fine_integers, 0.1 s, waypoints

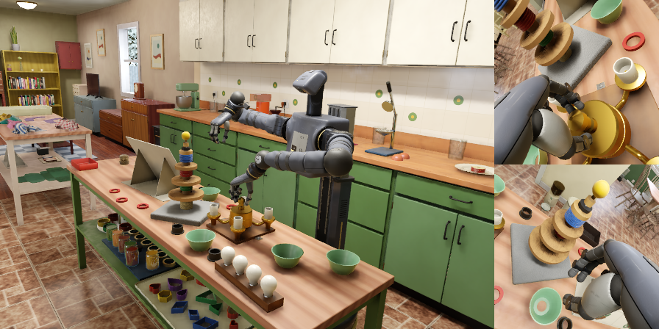R 429 -211 320, 0 0 -100, 98 21 0, 25, tips 15 27 125, 24 66 125, 6 67 125, -10 41 66, -22 39 59. L 451 111 128, 3 1 -100, -53 85 0, 36, tips 16 -21 124, 24 -72 126, 6 -72 125, -10 -40 63, -22 -39 57. Base. Camera 1036 1418 663, -41 -88 -26, -91 41 3
42858,-21067,32017,-19731,-24446,-16,2452,1479,2724,12473,2356,6635,12530,595,6718,12538,-999,4059,6559,-2158,3867,5928,45064,11077,12785,-8501,29955,50,3569,1566,-2135,12443,2392,-7185,12553,635,-7225,12514,-1011,-4035,6268,-2189,-3903,5655,0,0,0

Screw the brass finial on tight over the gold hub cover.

42901,-21022,32022,-19761,-24433,-8,2439,1495,2745,12475,2354,6644,12529,591,6725,12538,-1002,4051,6534,-2085,3891,5837,45206,11027,12869,-11464,29052,102,3557,1563,-2160,12371,2393,-7242,12535,632,-7259,12494,-1009,-4030,6429,-2084,-3895,5797,-2,0,-7
